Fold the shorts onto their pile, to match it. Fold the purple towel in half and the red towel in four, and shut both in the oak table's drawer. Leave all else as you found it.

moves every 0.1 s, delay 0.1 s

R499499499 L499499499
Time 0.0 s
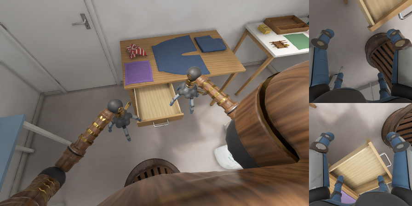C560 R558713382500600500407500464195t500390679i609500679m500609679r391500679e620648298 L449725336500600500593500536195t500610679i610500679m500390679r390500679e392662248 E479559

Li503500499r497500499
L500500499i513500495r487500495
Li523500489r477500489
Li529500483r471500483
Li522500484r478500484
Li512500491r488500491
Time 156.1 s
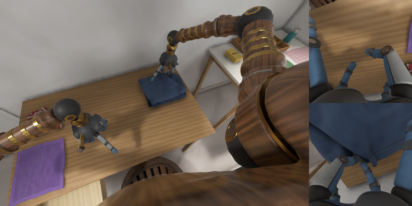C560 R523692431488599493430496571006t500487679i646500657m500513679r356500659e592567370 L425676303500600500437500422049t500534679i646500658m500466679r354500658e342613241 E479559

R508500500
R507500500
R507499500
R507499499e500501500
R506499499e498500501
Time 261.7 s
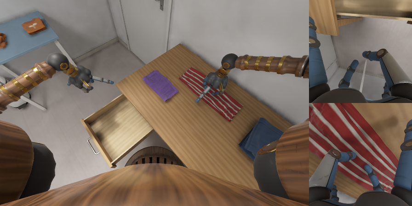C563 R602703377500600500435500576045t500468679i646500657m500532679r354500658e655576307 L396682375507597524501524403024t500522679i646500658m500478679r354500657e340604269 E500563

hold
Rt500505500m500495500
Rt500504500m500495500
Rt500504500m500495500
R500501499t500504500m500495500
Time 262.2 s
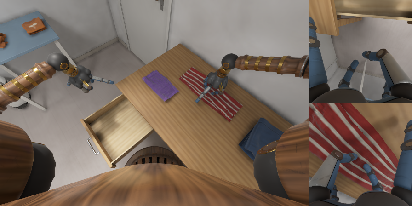C563 R602703377500600500435500576033t500474678i646500657m500526679r354500658e655576307 L396682375506597524501524403024t500522679i646500658m500478679r354500657e340604269 E500563

Rt500504501m500495500
Rt500504501m500495500
R500502499t500504500m500495500
Rt500505500m500495500
Rt500504500m500495500
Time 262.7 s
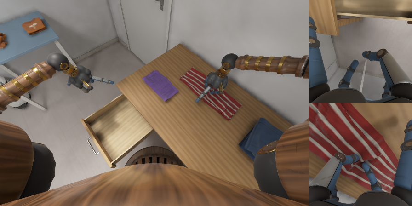C563 R602703377500600500435500576019t500481678i646500657m500519679r354500658e655576307 L396682375506597524501524403024t500522679i646500658m500478679r354500657e339604269 E500563

R500501498t500504501m500495500
Rt500504501m500494500
R500502498t500505500m500494499
Rt500506500m500493499
Rt500506499m500493499
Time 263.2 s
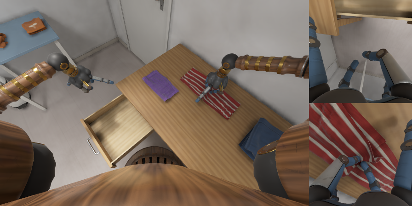C563 R602702377500600500435500576005t500488679i646500657m500513680r354500658e655576307 L396682375506597524501524403024t500522679i646500658m500478679r354500657e339604269 E500563

Rt500499500m500494500
R500502499t500502499m500495499
Rt500517490i496500503m500478485r503500503
Rt500530480i493500506m500462468r507500506
Rt500538471i492500506m500452453r508500506
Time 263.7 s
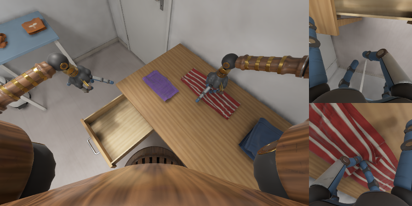C563 R602702377500600500435500576000t500490679i644500659m500509680r356500659e655575307 L396682375507597524501524403024t500522679i646500658m500478679r354500657e340604269 E500563

Ri492500506r508500506
Ri492500506r508500506
Ri492500505r508500505
Ri492500505r508500505
Ri492500505r508500505
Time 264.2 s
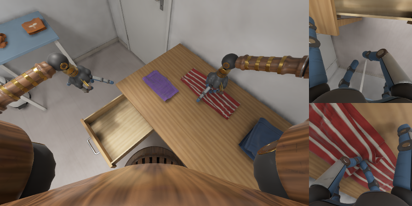C563 R602702377500600500435500576000t500491679i631500669m500509679r369500669e655576307 L396682375506597524501524403024t500522679i646500658m500478679r354500657e340604269 E500563

Ri492500505r508500505
Ri491500505r509500505
Ri491500504r508500504
Rr506500503
Ri496500502r504500502
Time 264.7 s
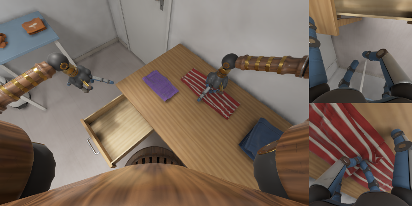C563 R602702377500600500435500576000t500491679i618500676m500509679r381500676e655576307 L396682375506597524501524403024t500522679i646500658m500478679r354500657e339604269 E500563

R500498499
R500496499
R500493499m500452454
R500488499
R500483499
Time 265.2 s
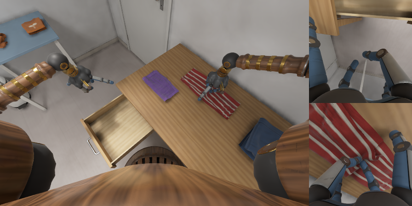C563 R601700377500600500435500576000t500491679i616500677m500509679r384500677e655575306 L396682375506597524501524403024t500522679i646500658m500478679r354500657e339604268 E500563

R500481499
R500481499
R501481499e500488501
R501481499e500487501
R500483499e499489502
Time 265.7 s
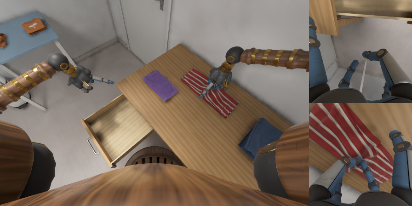C563 R601690377500600500435500576000t500491679i616500677m500509679r384500677e657569305 L396682375506597524501524403024t500522679i646500658m500478679r354500657e339604268 E500563

R500486499
R500489499
R500494499
hold
R500499499
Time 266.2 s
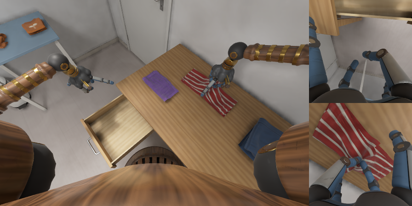C563 R601685377500600500435500576000t500491679i616500677m500509679r384500677e657564304 L396683375507597524501524403024t500522679i646500658m500478679r354500657e339604268 E500563

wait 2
R499504501
R497510503
R496513504
R496512505
R496511504
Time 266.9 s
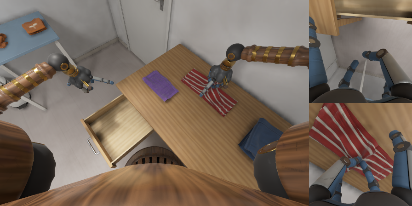C563 R600689378500600500435500576000t500491679i616500677m500509679r384500677e656567306 L396683375506597524501524403024t500522679i646500658m500478679r354500657e339604268 E500563

R496511503
R498506502
hold
R500499499
hold
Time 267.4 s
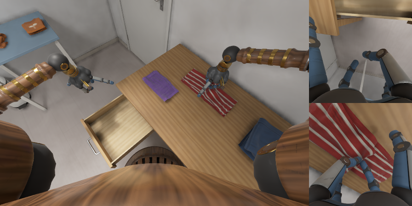C563 R599693380500600500435500576000t500491679i616500677m500509679r384500677e655571308 L396683375506597524501524403024t500522679i646500658m500478679r354500657e339604268 E500563

Rt500536472m500453455
Rt500522482i508500496m500467471r493500496
Rt500495495i517500491m500499491r483500491
Rt500478499i527500483m500524499r478500487
Rt500473502i523500484m500529502r481500487
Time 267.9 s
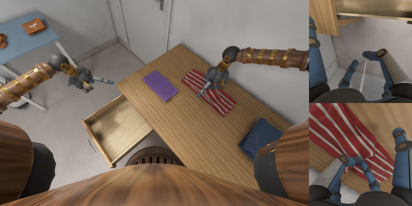C563 R599693380500600500435500576001t500488676i628500671m500509674r372500671e655571308 L396683375506597524501524403024t500522679i646500658m500478679r354500657e339604268 E500563

Rt500477503i513500490m500527505r488500491
Rt500491501m500511502r491500493
Rt500499500
Ri501500499
hold
Rm500499500
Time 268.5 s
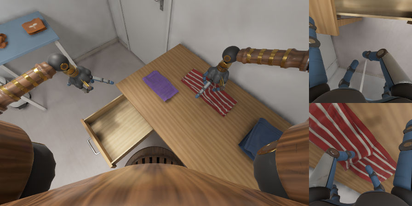C563 R599693380500600500435500576053t500464679i646500658m500536678r355500659e655571308 L396683375506597524501524403024t500522679i646500658m500478679r354500657e339604268 E500563

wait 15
R500501500t500504500m500496500
R501504500
R501507499t500504500m500496500
R500508499t500507497i498500502m500489496r501500500e495504507
R499510499t500501500i499500500m500499500r499500499e495504507
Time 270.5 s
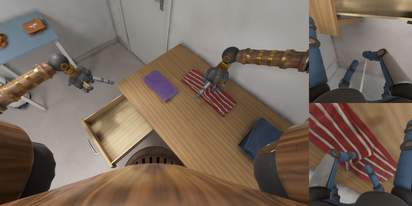C563 R599695380500600500435500576045t500468679i646500658m500532678r355500659e654572308 L396683375506597524501524403024t500522679i646500658m500478679r354500657e340604268 E500563

R500511499t500505498i499500501m500492497r499500499e496507505
R500510499t500511495i496500503m500484492r501500501e497509503
R500509499t500501500i503500497m500499500r497500497e497508503
R500507499t500494503m500509504r496500496e497507503
R501504499500500499500m500513506e497506503
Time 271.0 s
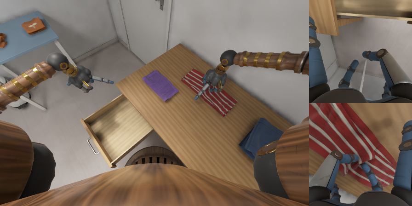C563 R599700380500600500435500576021t500478675i642500661m500518673r358500661e653574310 L396682375506597524501524403024t500522679i646500658m500478679r354500657e339604268 E500563

R501502499t500496502r495500496
hold
hold
R500499499r499500499
hold
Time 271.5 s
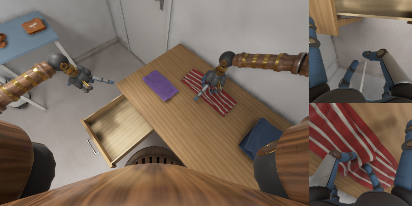C563 R599702380501600500435500576042t500469679i646500658m500530679r354500657e653576310 L396682375506597524501524403024t500522679i646500658m500478679r354500657e339604268 E500563

R500500499
R500501499
R500501499
R500501499
R500502499
hold
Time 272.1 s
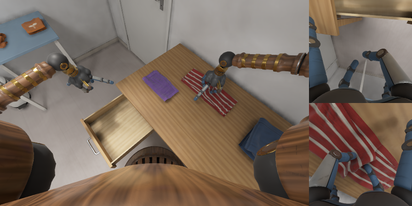C563 R599702380501600500435500576042t500469679i646500658m500530679r354500657e653576310 L396682375506597524501524403024t500522679i646500658m500478679r354500657e339604268 E500563

R500502499
hold
R500501499
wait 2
Rt500504500m500496500
hold
Rt500504500m500496500
Rt500504500m500496500
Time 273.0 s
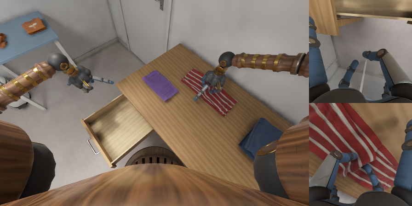C563 R599703380501600500435501576036t500473679i646500658m500528678r354500657e652576310 L396682375506597524501524403024t500522679i646500658m500478679r354500657e339604269 E500563

Rt500504500m500496500
Rt500504500m500496500
R500500499t500504500m500496500
Rt500504500m500496500
R500501499t500504500m500495500
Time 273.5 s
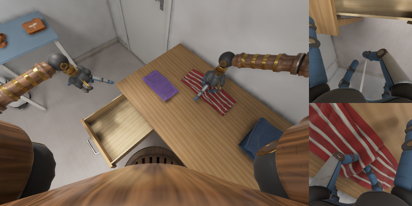C563 R599702380501600500435501576025t500479678i646500658m500523679r354500657e652576310 L396682375506597524501524403024t500522679i646500658m500478679r354500657e339604269 E500563

Rt500504500m500495500
Rt500504500m500495500
Rt500504500m500495500
Rt500504501m500495500
Rt500504500m500495500
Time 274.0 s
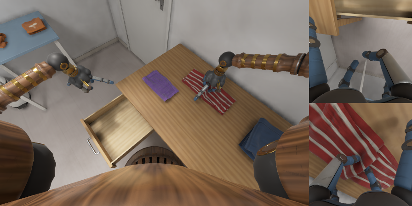C563 R599703380501600500435500576011t500485678i646500658m500516679r354500657e653576310 L396682375506597524501524403024t500522679i646500658m500478679r354500657e339604269 E500563

Rt500505500m500494500
Rt500505500m500494500
R501501498t500505500m500498499
Rt500509495i499500501m500487493r502500501
Rt500523485i494500505m500466477r505500504
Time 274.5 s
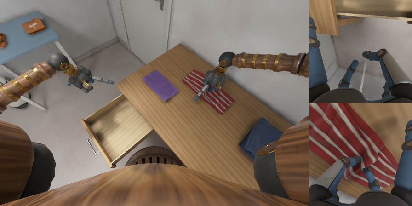C563 R599702380501600500435500576004t500489680i646500658m500513681r354500657e653576310 L396682375507597524501524403024t500522679i646500658m500478679r354500657e340604269 E500563

R500501499t500533474i492500506m500451459r508500506
Rt500536471i492500506m500449453r508500506
Ri492500506r508500506
Ri492500505r508500506
Ri492500505r508500505
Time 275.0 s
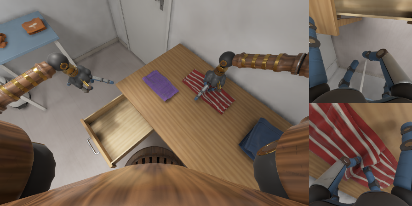C563 R599702380501600500435501576001t500491679i636500665m501511680r364500665e653576310 L396682375506597524501524403024t500522679i646500658m500478679r354500657e339604269 E500563

Ri492500505r508500505
Ri492500504r508500505
Ri492500504r508500505
Ri493500504r508500504
Rr508500504
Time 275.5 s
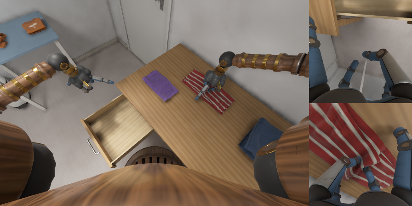C563 R599702380501600500435501576001t500491679i623500672m501511680r376500673e653576310 L396682375506597524501524403024t500522679i646500658m500478679r354500657e339604269 E500563

R500498499i496500503r506500503
R500495499i495500503
R500491499
R500486499
R500482500
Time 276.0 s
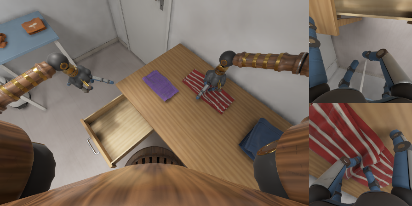C563 R599700380501600500435501576001t500490679i617500677m500511680r384500677e653575309 L396682375506597524501524403024t500522679i646500658m500478679r354500657e339604268 E500563

R500479500
R500478499500499501500e502486499
R500478499
R500478499
R500478499
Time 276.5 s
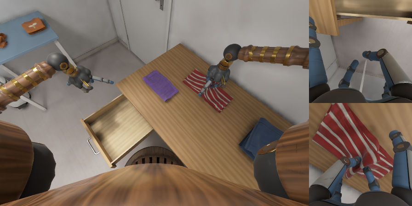C563 R599689380500600500434500575001t500491679i616500677m500511680r384500677e655567308 L396682375506597524501524403024t500522679i646500658m500478679r354500657e339604268 E500563

R500479499
R499481499e500488500
R500485499e500490500
R500488500e500494500
R500493499e500497500
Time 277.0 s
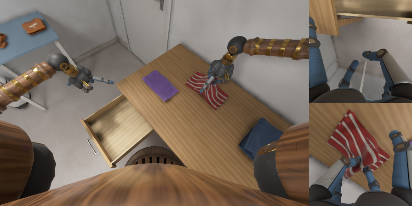C563 R599679380500600500434500575001t500491679i616500677m500511680r384500677e656561306 L396682375506597524501524403024t500522679i646500658m500478679r354500657e339604268 E500563

hold
hold
hold
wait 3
R500492499
R500484499
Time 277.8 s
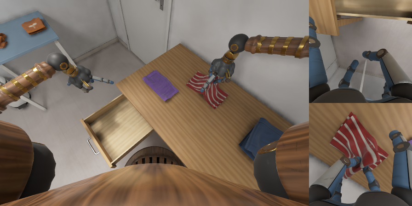C563 R599677380500600500434500575001t500491679i616500677m500511680r384500677e656560306 L396682375506597524501524403024t500522679i646500658m500478679r354500657e339604268 E500563

R500476499
R500470499e500482498
R499466499500501500500e499478498
R498465499e498480499
R497468498e499482497
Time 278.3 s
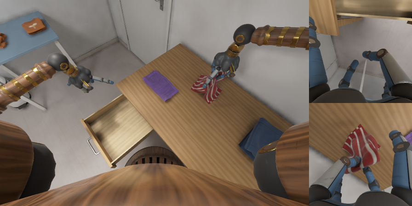C563 R598664380500600501435500576001t500491679i616500677m500511680r384500677e657551303 L396682375506597524501524403024t500522679i646500658m500478679r354500657e339604268 E500563

R497472498
R497478498499499500500
R497483498499497500500
R493487497500493500500
R488489495500490500500
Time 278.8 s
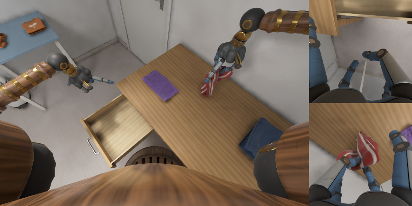C563 R597650379500600500433500575001t500490679i616500677m500511680r384500677e657543302 L396682375506597524501524403024t500522679i646500658m500478679r354500657e339604269 E500563

R483490494500489500500e494495508
R478490492500489500500e493494509
R473491491500489500500e492495511
R470492490500489500500e491497513
R468492489500488500500m500450454e489497515
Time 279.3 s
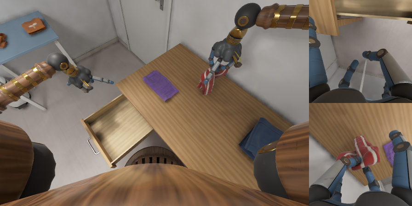C563 R586645376500600500420500560001t500490679i616500677m500511680r384500677e654540304 L396682375506597524501524403024t500522679i646500658m500478679r354500657e339604268 E500563

R465493488499488501500e488499517
R463494488499489501500e486499519
R463495488500489500500e485500520
R463495488500489500500e484500520
R463496488500489501500e483499520
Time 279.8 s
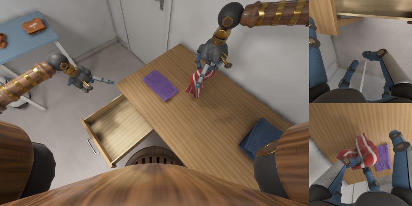C563 R567641370500600500409500541001t500490679i616500677m500511680r384500677e648538313 L396682375506597524501524403024t500522679i646500658m500478679r354500657e339604268 E500563

R465497488500489501500
R467497488500489500500
R469498488500489500500
R470499490500490500500
R471500490499491501500e479501519
